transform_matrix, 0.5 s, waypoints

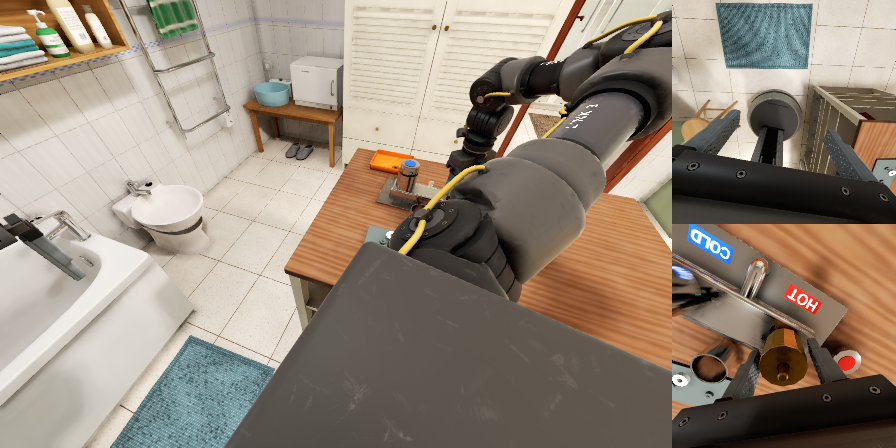R 87 -757 87, 0 0 -100, -65 -76 0, 60. L 457 10 285, 0 0 -100, 0 -100 0, 110. Base. Head -59 46. Camera 92 -70 543, 36 -60 -72, -86 -52 0
right matrix: 0.761 -0.649 -0.002 0.087 -0.649 -0.761 -0.001 -0.757 -0.001 0.002 -1.000 0.087; gripper: 0.060
left matrix: 1.000 0.001 -0.001 0.457 0.001 -1.000 0.001 0.010 -0.001 -0.001 -1.000 0.285; gripper: 0.110
base: 0.000 0.000 0.000
head: -1.028 0.800

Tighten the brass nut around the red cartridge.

right matrix: 0.912 0.410 -0.002 0.087 0.410 -0.912 -0.001 -0.757 -0.003 0.000 -1.000 0.087
base: 0.000 0.000 0.001
